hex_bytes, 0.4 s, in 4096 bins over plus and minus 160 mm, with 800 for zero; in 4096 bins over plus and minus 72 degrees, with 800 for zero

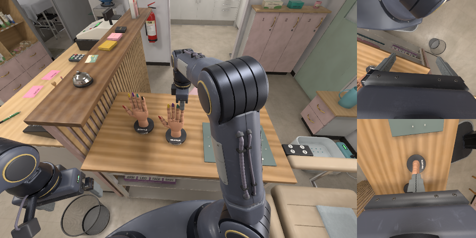R 17 488 493, 0 100 0, -7 0 -100, 1. L -274 446 103, 0 100 0, -96 0 -27, 110. Camera 738, 0 76 65, 100 0 0

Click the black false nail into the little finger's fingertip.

7FC7FF7D8800800800FFF800800800800800800000
